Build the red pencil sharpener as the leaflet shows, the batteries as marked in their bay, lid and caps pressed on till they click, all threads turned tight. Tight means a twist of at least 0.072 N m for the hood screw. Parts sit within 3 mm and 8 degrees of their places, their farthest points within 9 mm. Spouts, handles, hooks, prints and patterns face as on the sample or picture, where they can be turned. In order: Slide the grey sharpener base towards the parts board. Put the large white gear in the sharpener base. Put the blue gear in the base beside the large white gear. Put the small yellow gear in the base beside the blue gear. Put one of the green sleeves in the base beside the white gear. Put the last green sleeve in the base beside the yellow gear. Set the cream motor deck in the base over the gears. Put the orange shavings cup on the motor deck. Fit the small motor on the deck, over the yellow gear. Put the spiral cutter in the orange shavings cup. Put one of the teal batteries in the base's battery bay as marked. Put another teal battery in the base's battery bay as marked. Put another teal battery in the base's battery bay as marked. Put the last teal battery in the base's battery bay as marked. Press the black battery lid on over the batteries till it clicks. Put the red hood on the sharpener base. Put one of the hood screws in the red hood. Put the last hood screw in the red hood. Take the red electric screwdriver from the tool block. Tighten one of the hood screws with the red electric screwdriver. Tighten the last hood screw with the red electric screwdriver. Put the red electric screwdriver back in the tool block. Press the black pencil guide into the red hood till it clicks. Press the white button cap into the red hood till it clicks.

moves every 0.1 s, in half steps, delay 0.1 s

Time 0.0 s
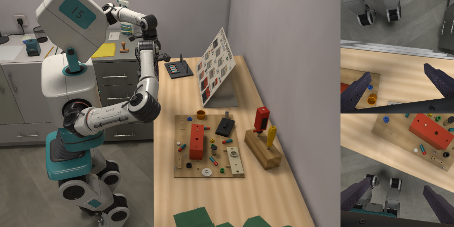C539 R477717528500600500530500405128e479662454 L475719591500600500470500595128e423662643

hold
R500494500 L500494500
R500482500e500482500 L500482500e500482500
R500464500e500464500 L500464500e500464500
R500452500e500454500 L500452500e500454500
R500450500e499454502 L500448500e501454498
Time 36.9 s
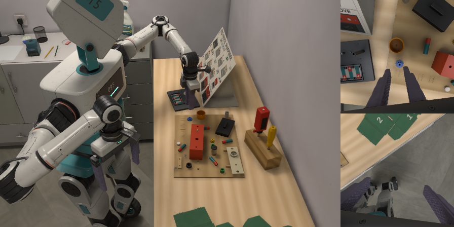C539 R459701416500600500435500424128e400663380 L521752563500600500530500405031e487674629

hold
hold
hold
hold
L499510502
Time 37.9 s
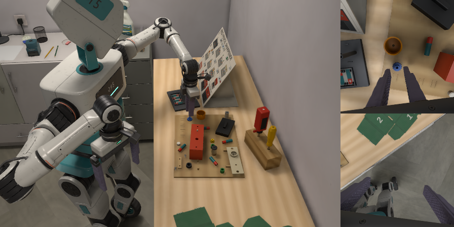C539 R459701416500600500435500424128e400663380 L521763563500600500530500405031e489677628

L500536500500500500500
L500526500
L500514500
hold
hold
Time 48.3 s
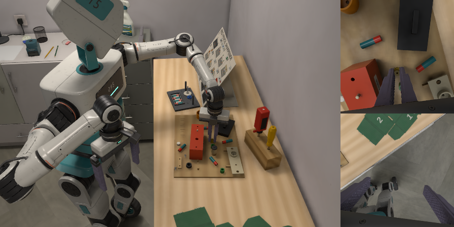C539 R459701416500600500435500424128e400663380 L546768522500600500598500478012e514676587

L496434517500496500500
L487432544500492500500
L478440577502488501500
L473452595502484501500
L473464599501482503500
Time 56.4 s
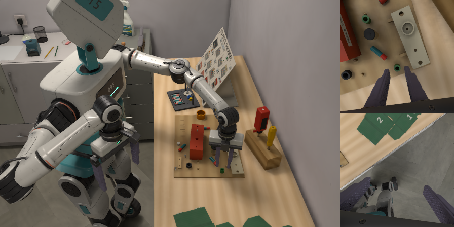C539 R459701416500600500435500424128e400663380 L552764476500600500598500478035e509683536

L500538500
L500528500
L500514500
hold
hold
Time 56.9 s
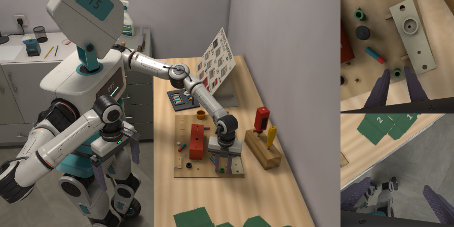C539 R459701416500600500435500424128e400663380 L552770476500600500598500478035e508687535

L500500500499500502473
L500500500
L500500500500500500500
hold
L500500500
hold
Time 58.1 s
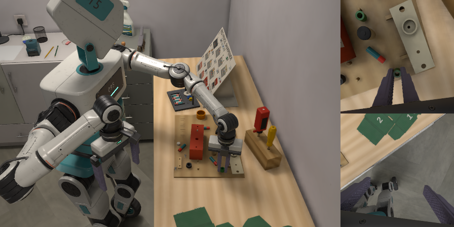C539 R459701416500600500435500424128e400663380 L552766477500600500598500478017e510683538

L478442559499494502500
L473448581499492502500
L472460594501492503500
L472470601502492504500
L473476602501490503500
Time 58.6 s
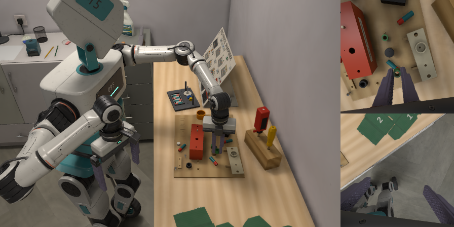C539 R459701416500600500435500424128e400663380 L546753496501600499599499484017e516670567

L475480603502488501500
L476484606502488501500e483478599
L476488606502490501500e476482599
L476490606501490503500
L477492607501488503500
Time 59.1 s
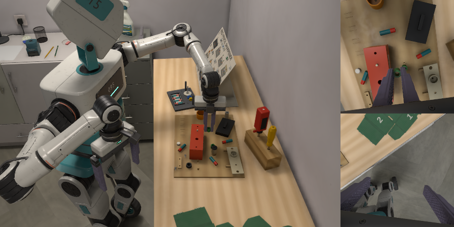C539 R459701416500600500435500424128e400663380 L539748524501600499600499494017e510665595

L478494606502488501500
L477496604502488501500
L477496604502488501500
L478496606502488501500
L478498606502490501500
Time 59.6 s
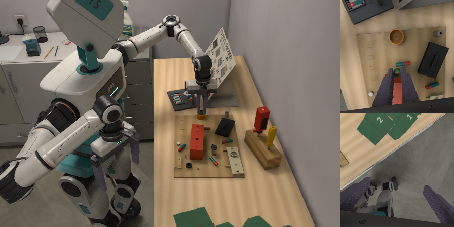C539 R459701416500600500435500424128e400663380 L533746552501600499600499506017e495669621

L477500604502490501500
L479502604502488501500
L479502604502488501500
L479504604502490501500
L479504604502490501500
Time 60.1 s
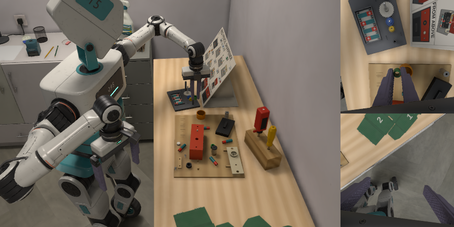C539 R459701416500600500435500424128e400663380 L527747581500600499599500516017e474679638

L478504606502490501500
L478506606503490499500e421546525
L479510604503490499500
L479512601502490501500
L481514595502492501500
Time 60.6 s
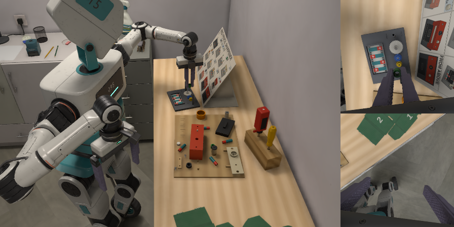C539 R459701416500600500435500424128e400663380 L522748606501600499597500524017e457688644

L485514581502494501500
L490514556e473518501
L494512532503498499500
L498508513
hold
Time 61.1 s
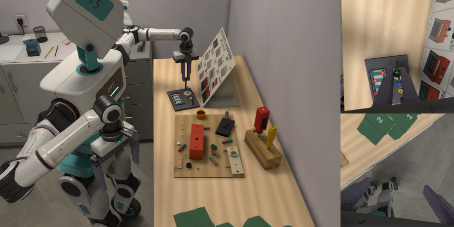C539 R459701416500600500435500424128e400663380 L518752625500600500596500529017e446694645

L500500500500500500500
hold
hold
L501504498
L501508498
L500510500
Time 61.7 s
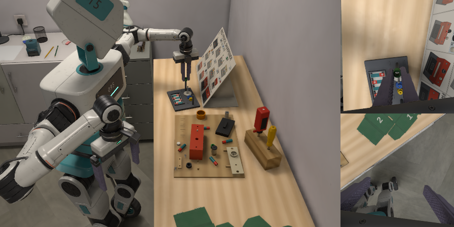C539 R459701416500600500435500424128e400663380 L518753625500600500596500529017e446694645

L500512500
L500518500
L500524500
L500530500
L500534500
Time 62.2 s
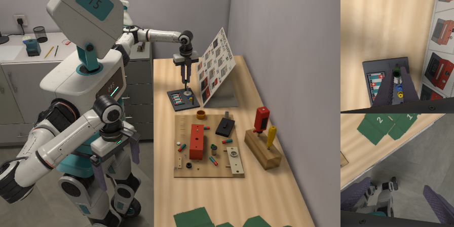C539 R459701416500600500435500424128e400663380 L518758625500600500596500529017e446693645

L500536500
L500536500e498508499
L500534500e501506498
L502530501
L500522500
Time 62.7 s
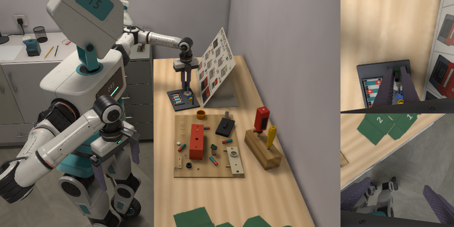C539 R459701416500600500435500424128e400663380 L518767625500600500596500530017e446694645

L500514500
hold
hold
hold
L500504500500500500510
L500502500500500500508
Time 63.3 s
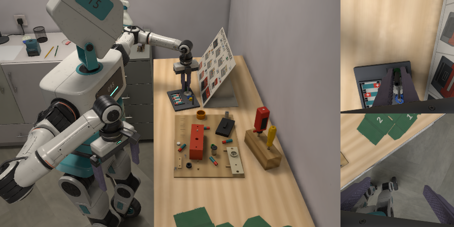C539 R459701416500600500435500424128e400663380 L518769625500600500596500529017e446693645

hold
hold
hold
hold
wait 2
L498490499
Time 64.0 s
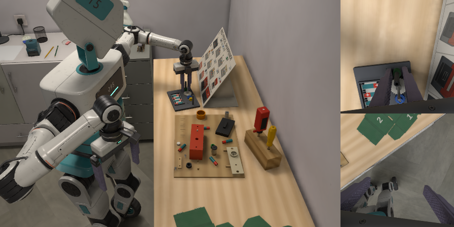C539 R459701416500600500435500424128e400663380 L518769625500600500596500529025e446693645

L499474497
L503452488500502500500
L508438474500506500508
L515438445500512500500e533492498
L520448419499514502500
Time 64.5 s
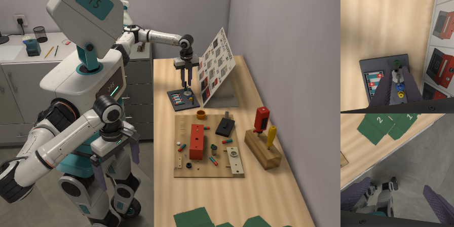C539 R459701416500600500435500424128e400663380 L519757619500600500597500525025e449692645

L523462407499516502500
L523472403500518500500
L524482401500518500500
L526486399497518501500
L527490398497518501500
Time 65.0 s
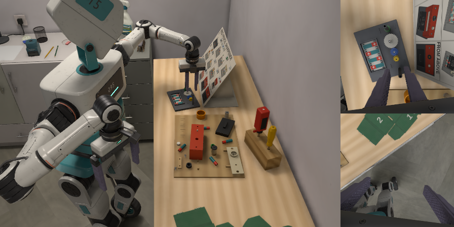C539 R459701416500600500435500424128e400663380 L525750595500600501599500511033e464684642

L525494397498518499500e578450458
L525496397498520499500e579450449
L527496398498520499500e576454442
L526500399500520500500e577468434
L526500399500520500500e572472428
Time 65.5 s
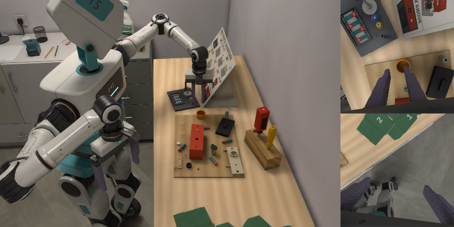C539 R459701416500600500435500424128e400663380 L533748565500600501600500490033e491670626

L525504397498520499500e565476423
L527504398498518499500e559480417
L526504399498518499500
L524506398498518499500
L524506398498518499500
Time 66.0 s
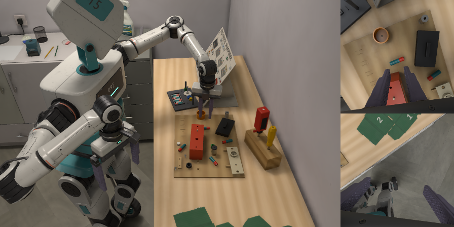C539 R459701416500600500435500424128e400663380 L540750537500600501596500473033e507665602

L526508399498516499500
L524508408498512499500
L520508422498510499500
L515504445498508499500
L508504467
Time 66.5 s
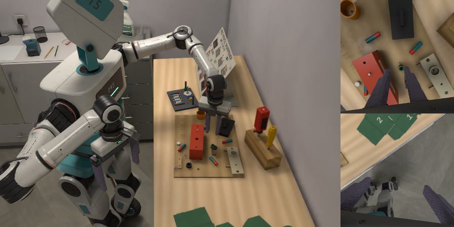C539 R459701416500600500435500424128e400663380 L545752515500600500593501462033e514667583

L505502484
hold
hold
hold
L499510502
